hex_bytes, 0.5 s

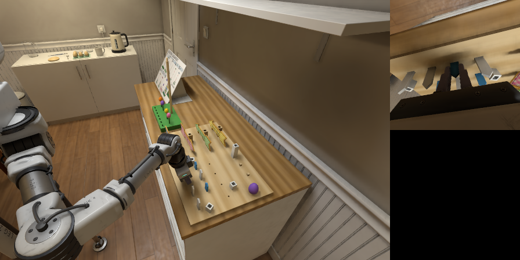R -28 634 477, 25 96 9, -36 0 93, 19. Base. Camera 1498, 0 62 78, 100 -1 0

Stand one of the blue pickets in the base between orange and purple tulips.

793811660800800800FFF800800800
